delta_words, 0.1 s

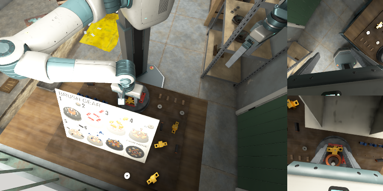R -53 646 273, 0 100 0, -96 0 29, 62. L 459 471 423, 0 100 0, -85 0 -53, 128. Base. Camera 746, 3 90 43, 100 -3 0

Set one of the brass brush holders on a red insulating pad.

R left 1 down 3 away 1 tipaway 0 close 10 L right 0 tipaway 0
